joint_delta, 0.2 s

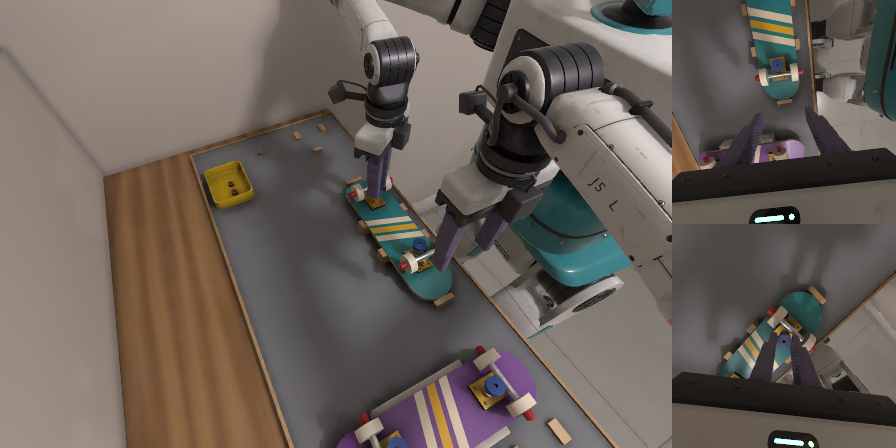R joints 106 40 -102 128 -82 81 -45, 332 -131 91, 0 0 -100, -76 -65 0, 23. L joints 100 35 -78 127 108 -99 10, 306 105 173, 0 0 -100, -100 -10 0, 70. Torso joints 304. Base. Camera 564 297 588, -19 -58 -79, -94 34 -2

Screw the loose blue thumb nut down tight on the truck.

R504499496500502497777477 B500500500
